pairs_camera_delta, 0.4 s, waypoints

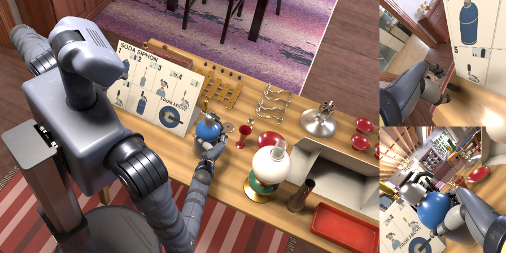R 77 27 1537, -34 -70 63, 94 -23 26, 94, tips 16 -10 124, 22 99 125, 4 99 125, -12 98 122, -26 94 107. L -389 -136 1654, -7 59 80, 46 73 -50, 53, tips 15 -13 125, 24 -80 126, 7 -81 125, -10 -40 66, -21 -39 60. Base. Camera 1392, 8 -59 -81

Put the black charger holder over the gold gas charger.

R: position x=-1 y=+4 z=+5 rotation rx=-0.4 ry=-0.1 rz=+0.0 grip=-15 thumb thumb_x=-7 thumb_y=+32 thumb_z=+3 index index_x=-1 index_y=-19 index_z=+2 middle middle_x=+0 middle_y=-11 middle_z=-1 ring ring_x=+0 ring_y=-4 ring_z=+1 little little_x=+0 little_y=-1 little_z=+0 | L: position x=-1 y=+8 z=+13 rotation rx=+0.2 ry=-0.5 rz=+0.1 grip=-1 thumb thumb_x=+1 thumb_y=-1 thumb_z=+0 index index_x=+0 index_y=+0 index_z=+0 middle middle_x=+0 middle_y=+0 middle_z=+0 ring ring_x=+0 ring_y=+0 ring_z=+0 little little_x=+0 little_y=+0 little_z=+0 | base forward=+0 left=+0 turn_left=+0.0
